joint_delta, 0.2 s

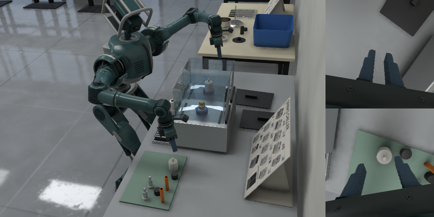R joints 112 60 -118 78 -73 76 -32, 529 -409 141, 11 12 -99, 71 -70 0, 53. L joints 123 66 -106 109 -80 95 -109, 432 328 244, 13 4 -99, 49 -87 3, 18. Torso joints 266. Base. Camera 1195 -1468 1158, -46 70 -55, 85 51 -7

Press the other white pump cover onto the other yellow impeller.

R456505497490492457486500 B500500500
